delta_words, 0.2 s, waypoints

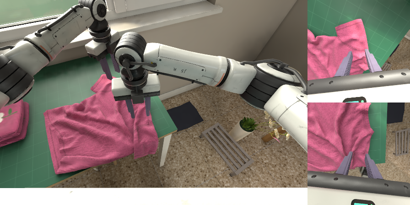R -50 448 268, 0 100 0, 99 0 16, 43. L -179 444 471, 0 100 0, 50 0 86, 43. Base. Head 0 55. Camera 1295, 0 82 57, 100 0 0

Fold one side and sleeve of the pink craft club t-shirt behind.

R right 0 tipaway 0 L left 1 near 1 tipaway 0 B500500466
